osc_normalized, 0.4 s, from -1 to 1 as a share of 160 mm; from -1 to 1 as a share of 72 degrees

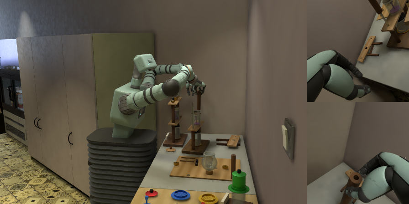R 488 54 339, -13 45 -89, 96 26 -1, 8, tips 13 24 104, 13 53 105, 6 37 53. L 411 318 286, 0 0 -100, -83 55 0, 9, tips 13 -24 105, 13 -55 105, 5 -36 62. Base. Camera 626 -1990 697, -21 96 -20, 98 20 -3

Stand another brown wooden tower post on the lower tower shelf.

[0.005, 0.000, -0.367, 0.000, 0.000, 0.000, 1.00, 0.000, 0.000, 0.000, 0.000, 0.000, 0.000, 0.000, 0.000, 0.000, 0.000, 0.000, 0.000, 0.000, 0.000, 0.000, 0.76, 0.000, 0.000, 0.000, 0.000, 0.000, 0.000, 0.000, 0.000, 0.000, 0.000, 0.000, 0.000]
